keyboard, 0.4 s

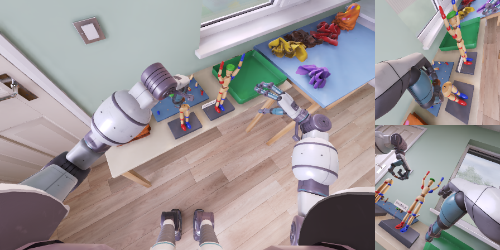R 357 608 466, -66 50 56, -38 -87 33, 119, tips 21 -14 152, 30 130 154, 6 130 154. L -26 563 433, 0 100 0, -31 1 -95, 9, tips 24 -36 133, 26 -77 135, 8 -55 81. Base. Camera 1506, 0 88 47, 100 0 0

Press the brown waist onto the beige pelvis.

L> d3 f1 s3 x9
